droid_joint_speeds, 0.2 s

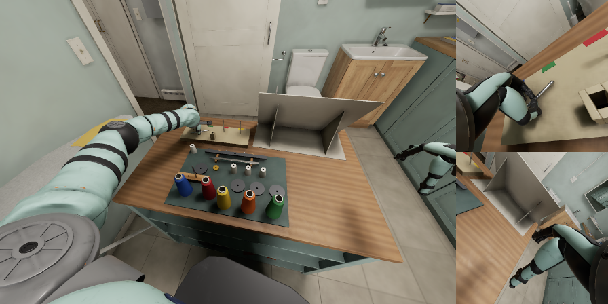R joints 101 95 -92 123 -121 60 -146, 487 -292 233, 0 0 -100, 99 15 0, 81, tips 13 -10 103, 18 89 104, 3 90 105. L joints 70 55 -77 54 71 -54 77, 667 427 23, 1 0 -100, -86 -52 0, 0, tips 15 -31 90, 16 -45 91, 5 -37 58. Torso joints 237. Base. Camera 141 30 560, 61 27 -74, 36 -93 -5

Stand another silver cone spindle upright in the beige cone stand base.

[0.00, 0.00, 0.00, 0.00, 0.00, 0.00, 0.00, 0.00, 0.000, 0.000, 0.000, 0.000, 0.000, 0.000, 0.000, 0.000, 0.000, 0.01, 0.01, 0.00, 0.02, 0.01, -0.01, 0.00, 1.00, 0.000, 0.000, 0.000, 0.000, 0.000, 0.000, 0.000, 0.000, -0.006, 0.000, 0.000, 0.000, 0.00]
